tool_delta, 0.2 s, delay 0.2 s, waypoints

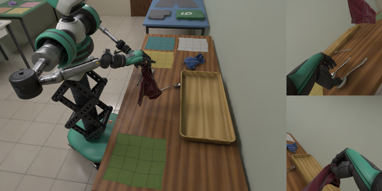R 0 538 849, 60 76 23, 71 -65 27, 0, tips 17 46 121, 21 57 126, 4 50 123, -12 49 122, -27 87 110. L -56 817 1269, 36 91 -22, -78 42 47, 37, tips 15 -21 124, 21 -73 126, 4 -73 125, -12 -74 122, -27 -76 109. Base. Camera 1680, -2 66 75, 100 3 0

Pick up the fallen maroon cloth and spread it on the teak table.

R500500500500500501500t502521489i499482492m500496497r500500500l500502500 L534468494507504505504t500501500i500498500m500498500r500498500l500498500 B500500500
